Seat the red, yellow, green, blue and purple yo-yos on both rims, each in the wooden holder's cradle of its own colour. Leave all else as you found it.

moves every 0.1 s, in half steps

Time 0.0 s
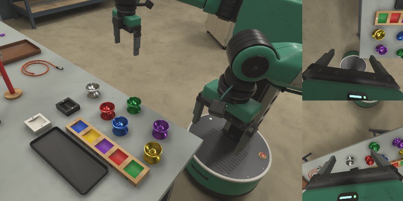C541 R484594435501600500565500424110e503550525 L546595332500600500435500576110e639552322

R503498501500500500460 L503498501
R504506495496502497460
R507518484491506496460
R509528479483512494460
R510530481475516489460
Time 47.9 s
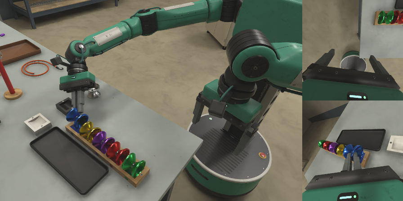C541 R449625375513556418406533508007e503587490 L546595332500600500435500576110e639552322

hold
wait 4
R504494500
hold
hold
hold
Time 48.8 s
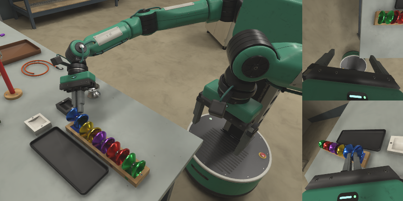C541 R449624374513556418406533508007e503587490 L546595332500600500435500576110e639552322

R503504501
R503512501499500498500
R504514500
R504510500
R506506499
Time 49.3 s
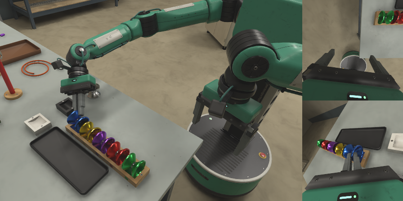C541 R449628374514556418406534508007e503589489 L546595332500600500435500576110e639552322

R506506499496500497500
R503508501493500492500
R497510504490500487500
R498510505488500486500
R500506504490500490500
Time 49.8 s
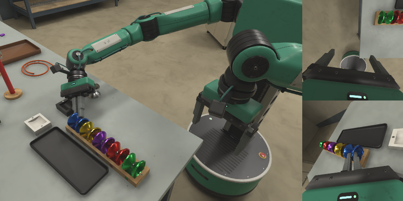C541 R449631375518548414410543505007e505593487 L546595332500600500435500576110e639552322

R502502503494500494500
hold
hold
R503500501500500500517
hold
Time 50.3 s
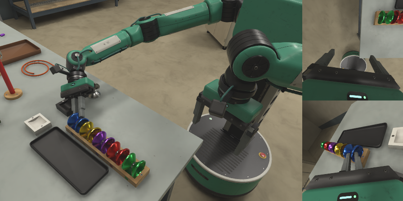C541 R448631375519546413410544504022e505594487 L546595332500600500435500576110e639552322

hold
hold
R503494505
R498484522
R495474541
R494456556
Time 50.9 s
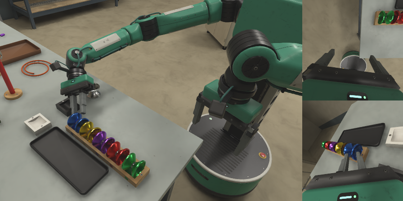C541 R447629379519547414410544504024e504593491 L546595332500600500435500576110e639552322

R496444559
R500428550
R508420539
R513416527
R514416522e492458527
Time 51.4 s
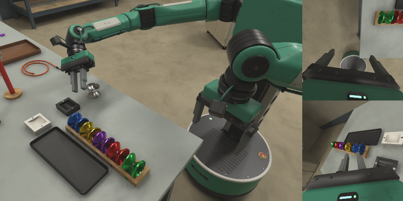C541 R448611391519546413410544504024e501586506 L546595332500600500435500576110e639552322

R515416519
R517422518
R513450511
hold
hold
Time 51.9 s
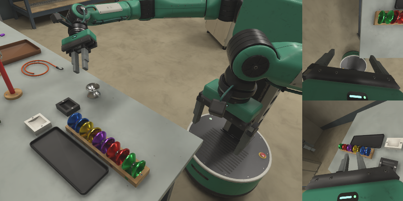C541 R450596394519546413410544504024e500579512 L546595332500600500435500576110e639552322

hold
hold
R503496501501500502500
hold
hold
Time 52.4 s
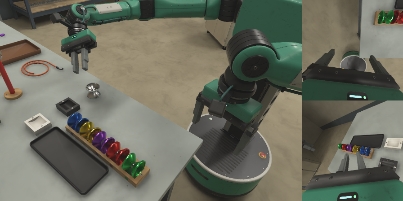C541 R450596394519547414410544504024e500578512 L546595332500600500435500576110e639552322

hold
hold
hold
hold
hold
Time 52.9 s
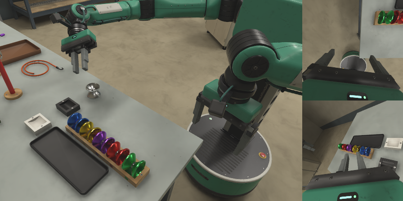C541 R450596394519547414410544504024e500578512 L546595332500600500435500576110e639552322

hold
hold
hold
hold
hold
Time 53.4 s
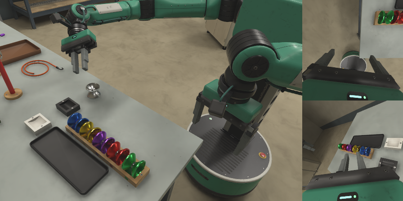C541 R450596394519547414410544504024e500578512 L546595332500600500435500576110e639552322

done
